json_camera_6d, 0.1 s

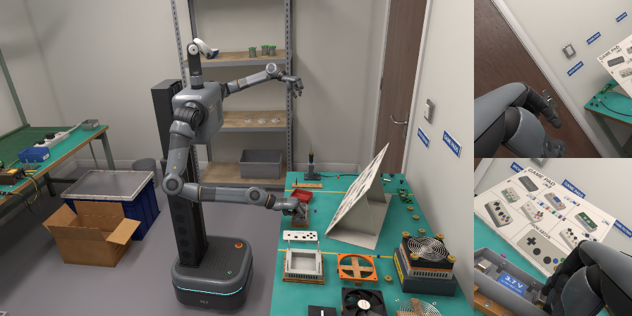R 268 249 1438, 58 75 31, 79 -43 -43, 0, tips 23 44 81, 24 47 124, 6 44 75, -13 40 67. L 353 -369 1974, 38 92 12, -74 23 63, 7, tips 16 -29 124, 25 -63 125, 6 -44 75, -13 -40 67. Base. Camera 910, -8 -90 -44
{"right": {"position": [0.268, 0.249, 1.438], "rotation": [0.186, -0.493, 0.850, 0.794, -0.435, -0.425], "gripper": 0.000, "thumb": [0.023, 0.044, 0.081], "index": [0.024, 0.047, 0.124], "middle": [0.006, 0.044, 0.075], "ring": [-0.013, 0.040, 0.067]}, "left": {"position": [0.353, -0.369, 1.974], "rotation": [-0.551, 0.326, -0.768, -0.742, 0.229, 0.630], "gripper": 0.007, "thumb": [0.016, -0.029, 0.124], "index": [0.025, -0.063, 0.125], "middle": [0.006, -0.044, 0.075], "ring": [-0.013, -0.040, 0.067]}, "base": [0.000, 0.000, 0.000]}

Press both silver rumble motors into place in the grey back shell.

{"right": {"position": [0.260, 0.245, 1.441], "rotation": [0.186, -0.490, 0.852, 0.795, -0.434, -0.424], "gripper": 0.000, "thumb": [0.024, 0.044, 0.080], "index": [0.024, 0.046, 0.123], "middle": [0.006, 0.044, 0.075], "ring": [-0.013, 0.040, 0.068]}, "left": {"position": [0.352, -0.369, 1.973], "rotation": [-0.551, 0.326, -0.768, -0.742, 0.230, 0.630], "gripper": 0.007, "thumb": [0.016, -0.029, 0.124], "index": [0.025, -0.062, 0.125], "middle": [0.006, -0.044, 0.074], "ring": [-0.013, -0.041, 0.066]}, "base": [0.000, 0.000, 0.000]}
